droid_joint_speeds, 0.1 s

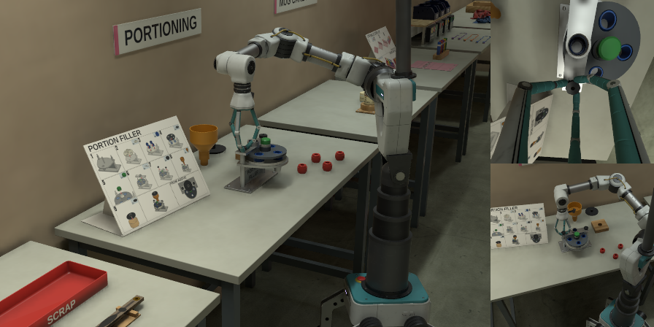R joints 116 15 -108 76 -67 84 111, 570 44 155, 0 0 -100, -59 81 0, 22, tips 0 -16 198, 17 0 198, -10 17 198. Torso joints 297. Base. Camera 655 2280 900, -4 -94 -34, -100 4 0

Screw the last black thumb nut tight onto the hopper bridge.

[0.03, -0.01, -0.05, 0.01, 0.04, -0.03, 0.60, 0.73, 0.000, 0.000, 0.000, 0.000, 0.000, 0.000, 0.000, 0.000, 0.000, 0.000, 0.000, 0.000, 0.00]
